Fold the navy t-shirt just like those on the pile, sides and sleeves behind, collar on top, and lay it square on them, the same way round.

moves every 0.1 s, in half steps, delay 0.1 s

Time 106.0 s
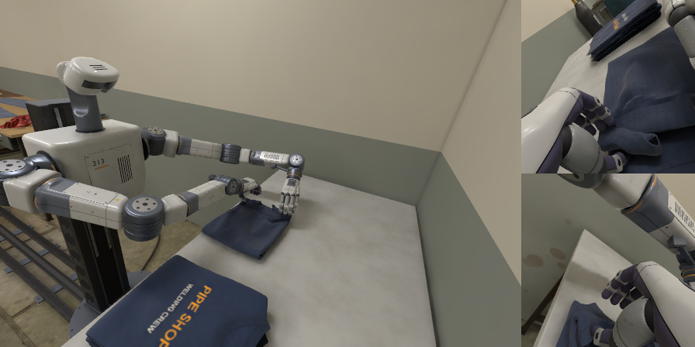C525 R498641485524591535552458574040t515519624i521574625m504575625r488575622l473577610e429602381 L537642462493597475526526593040t515481624i521425625m504425625r487425622l472423610e472604517

R500466500 L500466500
R498460499 L498462499
R498470499 L498472499
L500488500
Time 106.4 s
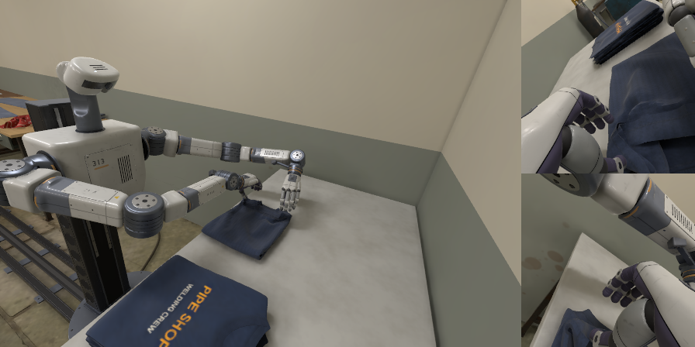C525 R498635485524591535552458574045t515517624i521577625m504577625r488578622l473580610e430599381 L537636462493597475526526593046t515483624i521423625m504423625r487423621l472420610e473602517

hold
hold
L500500500
R498496495 L497494496
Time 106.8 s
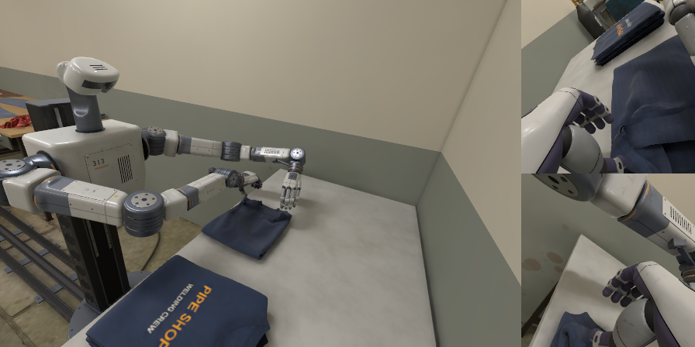C525 R498633485524591535552458574046t515517624i521577625m504577625r488578622l473580610e430598381 L537635463493597475526526593046t515483624i521423625m504423625r487423621l472420610e473601517

R495488488497500501500 L493484488
R488478479 L489476477503502499500
R485472472496498503500e502472470 L485470471503504499500
R481472466496498503500 L484470465505506498500
